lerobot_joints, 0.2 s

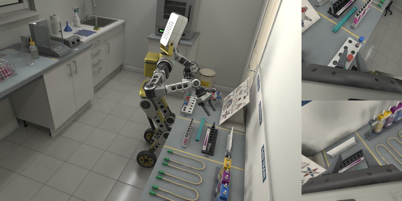R joints 102 100 -86 113 -116 73 44, 419 -546 1050, 61 -35 -71, -50 -87 0, 64. L joints 58 12 -78 127 -134 73 28, 272 -140 917, 14 -67 -73, -98 -21 0, 27. Torso joints 370. Base. Camera 210 -1793 1886, -12 83 -55, 98 19 6
{"right_j1.pos": 102.1, "right_j2.pos": 100.0, "right_j3.pos": -85.6, "right_j4.pos": 113.1, "right_j5.pos": -116.0, "right_j6.pos": 72.5, "right_j7.pos": 43.7, "right_grip.pos": 58, "left_j1.pos": 57.9, "left_j2.pos": 11.8, "left_j3.pos": -77.7, "left_j4.pos": 126.6, "left_j5.pos": -134.0, "left_j6.pos": 73.0, "left_j7.pos": 27.6, "left_grip.pos": 24, "t1.pos": 369.6, "forward.pos": 0.0, "left.pos": 0.0, "turn_left.pos": 0.0}

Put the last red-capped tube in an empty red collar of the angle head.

{"right_j1.pos": 102.1, "right_j2.pos": 100.0, "right_j3.pos": -85.6, "right_j4.pos": 113.1, "right_j5.pos": -116.0, "right_j6.pos": 72.5, "right_j7.pos": 43.7, "right_grip.pos": 58, "left_j1.pos": 56.4, "left_j2.pos": 12.6, "left_j3.pos": -79.1, "left_j4.pos": 126.2, "left_j5.pos": -135.8, "left_j6.pos": 71.5, "left_j7.pos": 26.9, "left_grip.pos": 24, "t1.pos": 369.5, "forward.pos": -0.1, "left.pos": 0.0, "turn_left.pos": 0.0}
